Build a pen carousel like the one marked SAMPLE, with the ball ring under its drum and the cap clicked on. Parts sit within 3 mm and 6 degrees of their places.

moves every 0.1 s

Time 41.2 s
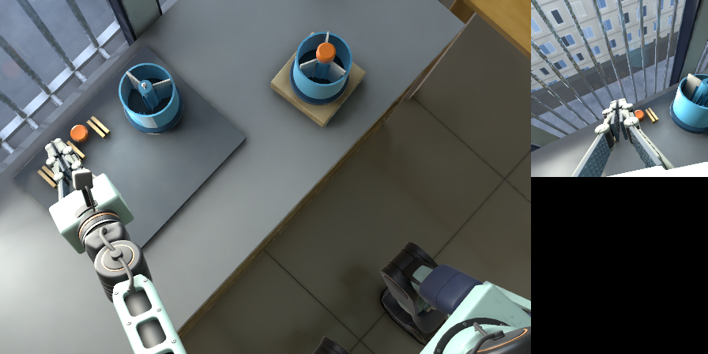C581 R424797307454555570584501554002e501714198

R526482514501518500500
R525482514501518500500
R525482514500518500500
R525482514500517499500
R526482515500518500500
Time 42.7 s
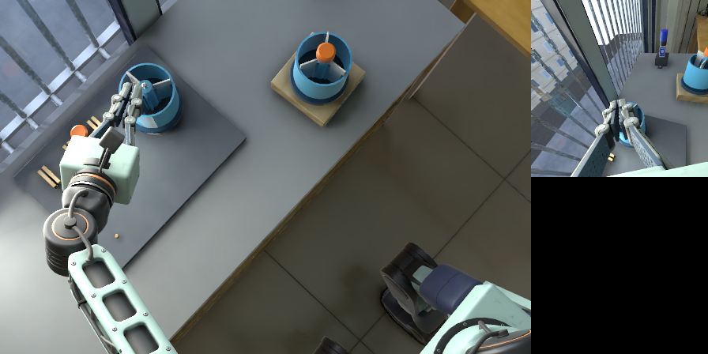C581 R452782325515554583598501482002e498715206

hold
R501501503499499500500
R503503506
R503505505500499500500
R501507502
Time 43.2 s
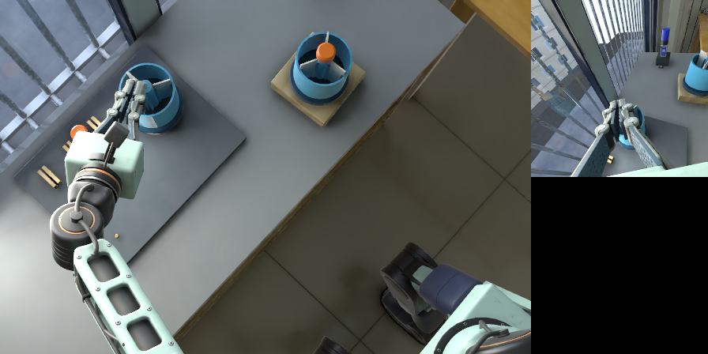C581 R453783326513555582599501483002e498715207

R500511500
R500513500
R500509500
hold
hold
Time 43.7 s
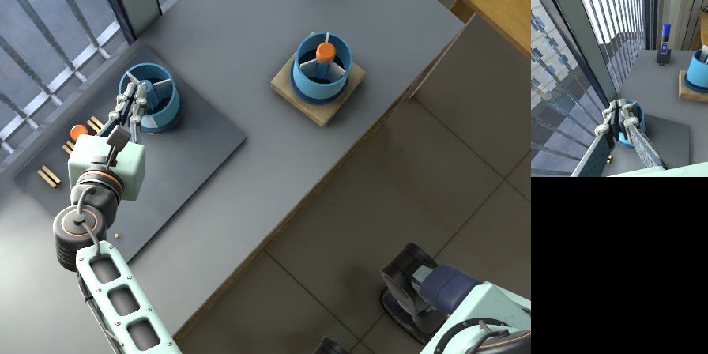C581 R453787326513555583599501484002e497718207

R500513500
R500527499
R499534499e494524499
R499531499e495523499
R500524500e496517501
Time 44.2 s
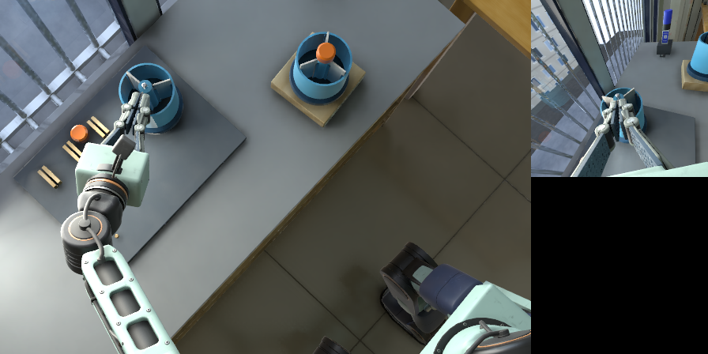C581 R453801326514555583599501483002e495726207

R501516501
R500508500
hold
hold
hold
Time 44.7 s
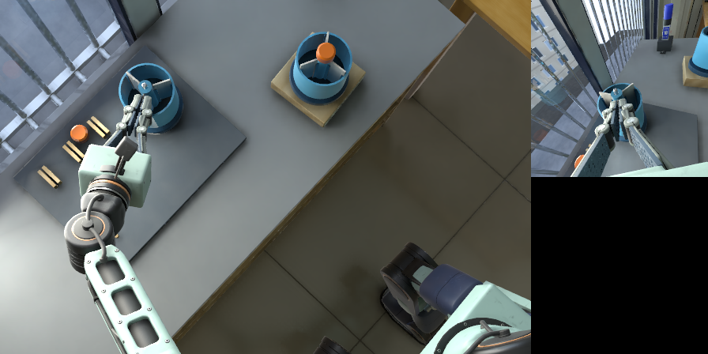C581 R453804326513555583599501484002e494729208

hold
R500501500500500500512
hold
hold
hold
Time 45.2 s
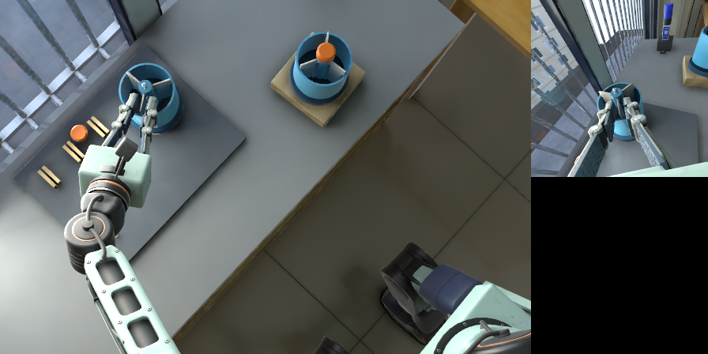C581 R453804326513555583599501484018e494729208

R500498498
R498494491499497500500
R496487483499494500500
R495480472499491500500
R492476466499489500525
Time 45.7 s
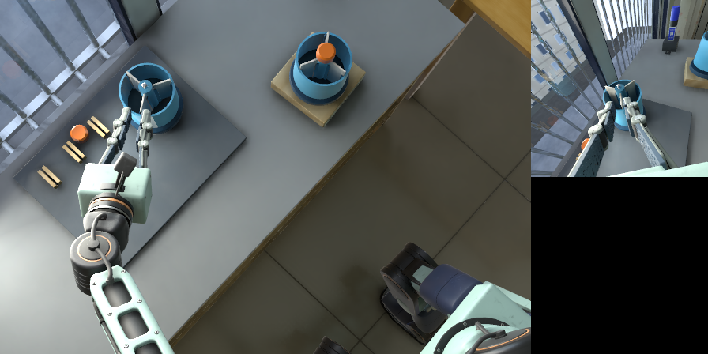C581 R451798317504556583600501494018e498722201

R488480467498488500500
R482489473498487499500
R475503484498486499500
R469515494498486500500
R466527505498486500500
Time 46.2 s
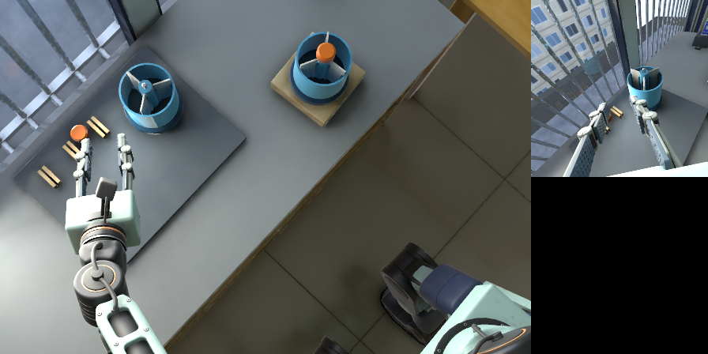C581 R438798307484559579598501519043e502714195

R466534511499486500500
R471537514498487500500
R477536515498488500500
R486528513499491500500
R492521509499493501500
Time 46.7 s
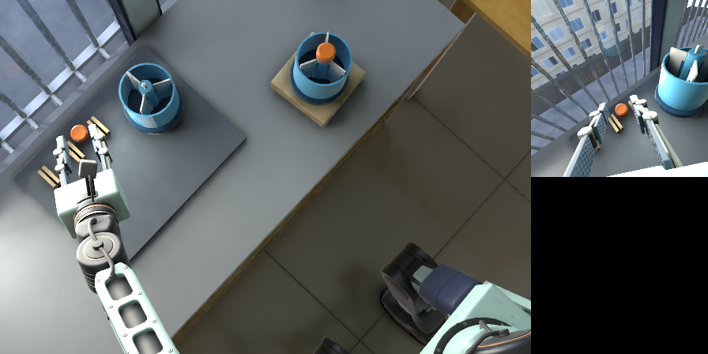C581 R426815314469560574592500539043e496725206

R497510505
R500503502
hold
hold
R499506504
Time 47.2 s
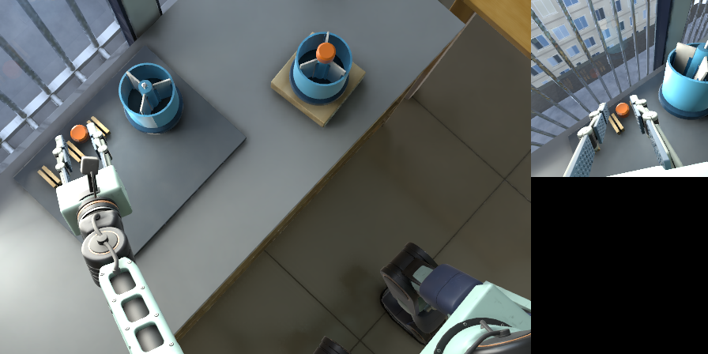C581 R425817315467560573591501540043e495726208

R497512507
R496517510
R496518509
R497517507
R498514504
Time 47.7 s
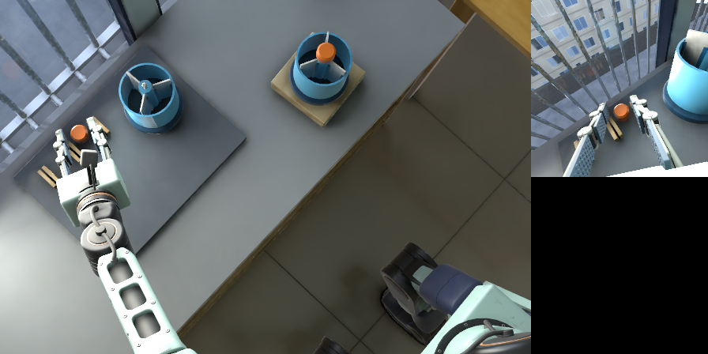C581 R424823319467560573592501540044e493733212

R498513502
hold
hold
R499502502
R499491502
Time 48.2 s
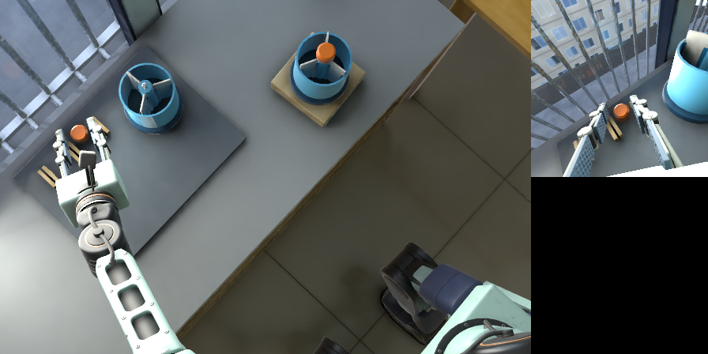C581 R423823319468560573592500540043e493734212

R502482501499502501500
R507477498500507501500e503486494
R511483495500512500500e502496490
R515492495500516500500
R518498495501518500500
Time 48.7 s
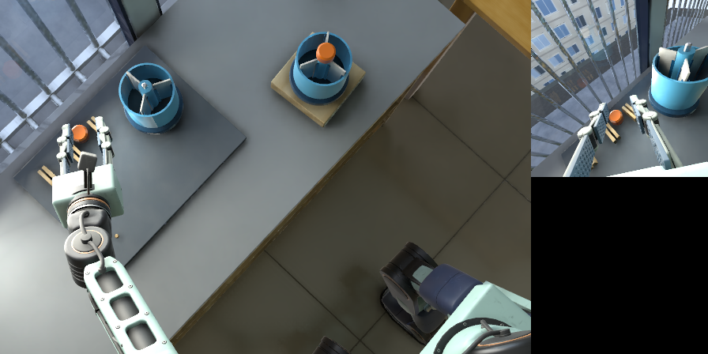C581 R429816318482560578598501522043e494730209

R519500494501519500500
R519501494501519500500
R519501494501519500500
R519501494502520499500
R519501494501520499500
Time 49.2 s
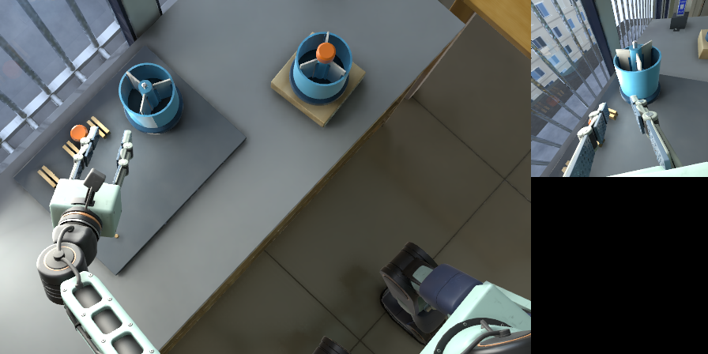C581 R439816314511559580599500486043e493737208

R520502494501519500500
R519501494501519500500
R518501494501518499500
R517502495500517499500
R514501495500514500500
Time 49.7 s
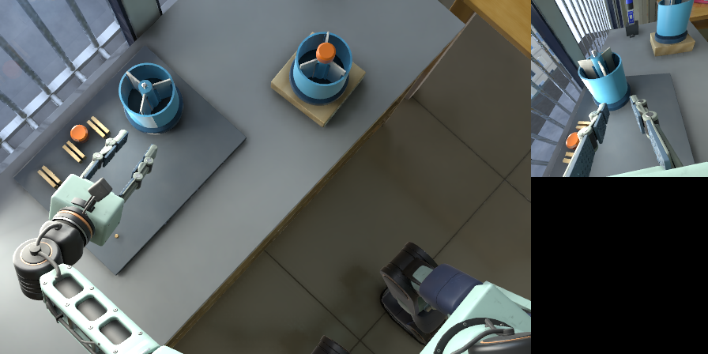C581 R449817311537558573589500454043e492743216

R509501496500510500500
R504500498
hold
hold
R500500500
B501501500
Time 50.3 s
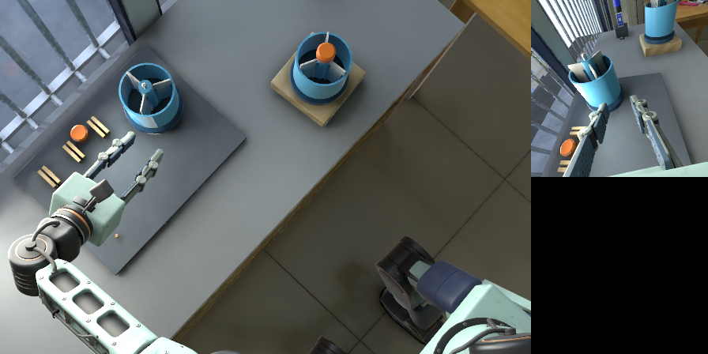C581 R451817310541558570586500449043e492744219

B507505500
B519512500
B532520501
B542527501
B546529501
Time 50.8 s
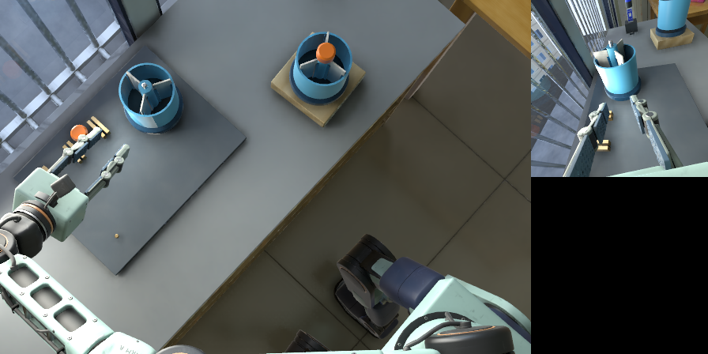C581 R433817313541558570586501449043e478744221

B543528501
B533521500
B521514500
hold
hold
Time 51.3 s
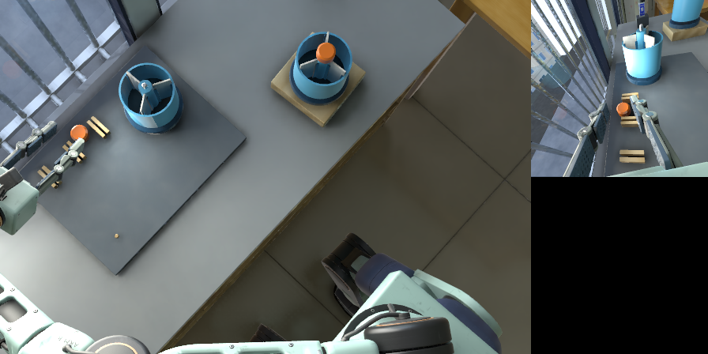C581 R418817315542558570586500449043e459745224

R501499500
hold
hold
hold
R502506504
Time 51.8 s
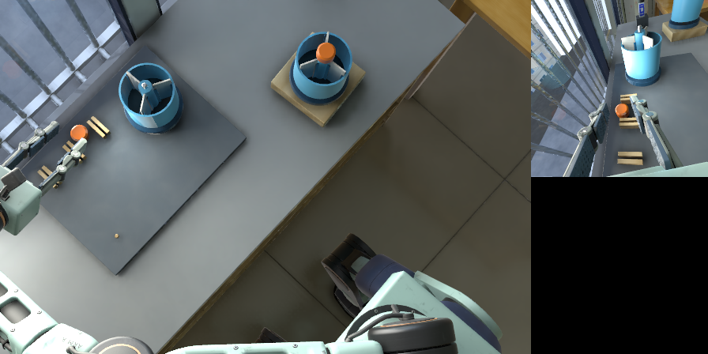C581 R419817315541558571586500449043e460744224

R504512508
R506518510500501500500
R505519510
R504517508
R503514505
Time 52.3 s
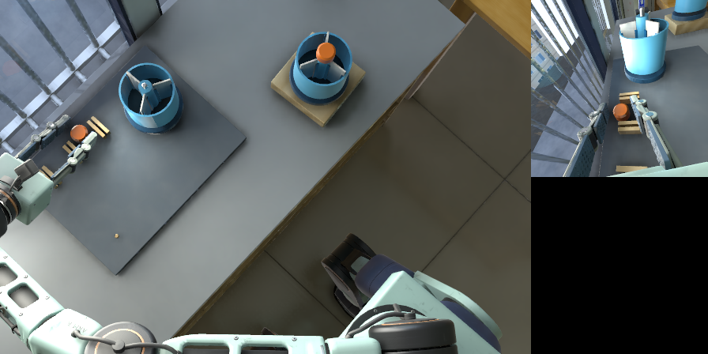C581 R421826320542558570586500448043e460750228

R501507501
hold
R500500500
hold
R500500500500500500460
R500500500500500500460
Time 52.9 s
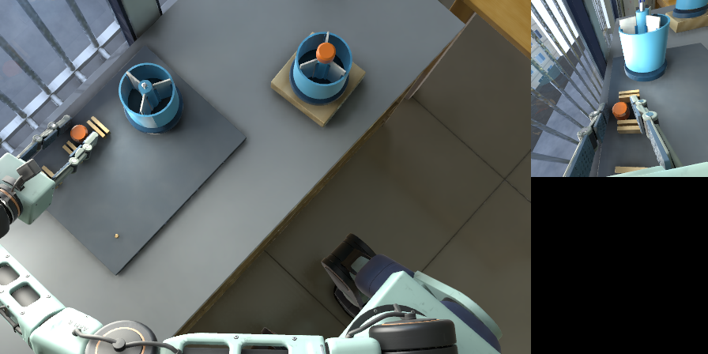C581 R421827320542558570586500449043e460751228

R500500500500500500460
R500500500500500500466
hold
hold
R500498500
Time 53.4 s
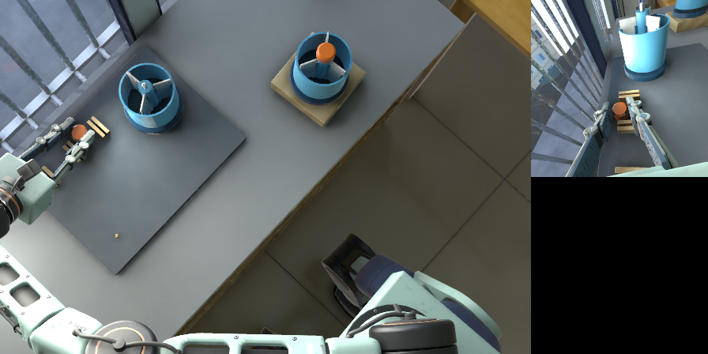C581 R421827320542558570586501449029e460751228

R500490500
R500480500500499500500
R500467500500494501500
R503459501500489500500e504459465
R515458504500486500500
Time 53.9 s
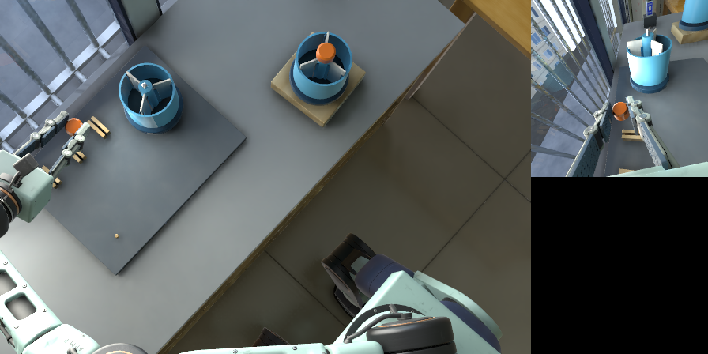C581 R422814320535558573590501456029e460738220

R527463509501485500500
R538466512501484500500
R544468512501484499500
R545472512500485499500
R544473513500485499500
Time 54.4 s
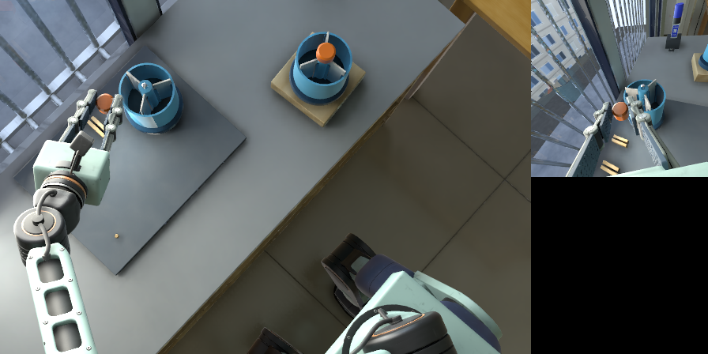C581 R441796326511558581599501485029e470712203

R538478512500487499500
R530485511500488499500
R517497511500491500500
R509505512501493500500
R502506508
